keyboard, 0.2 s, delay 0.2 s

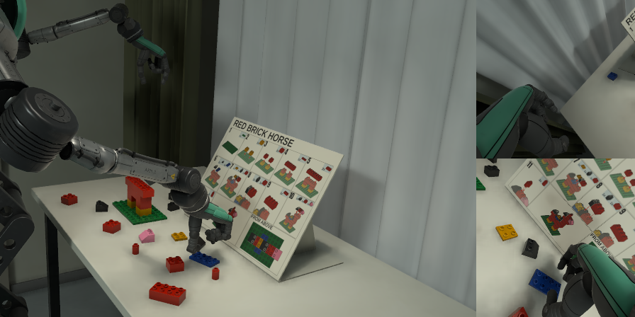R -41 508 1043, 1 100 1, 61 -1 79, 23, tips 17 21 107, 17 74 107, 6 44 75, -10 40 66, -21 39 59. L -251 212 1596, -1 100 -1, -95 -1 -32, 29, tips 15 -17 124, 15 -77 125, 6 -44 74, -10 -40 66, -21 -39 59. Camera 537, 2 27 96, 100 -6 0

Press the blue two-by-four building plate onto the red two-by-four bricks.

R> a1 f17 s1 q1 j1 L> x1
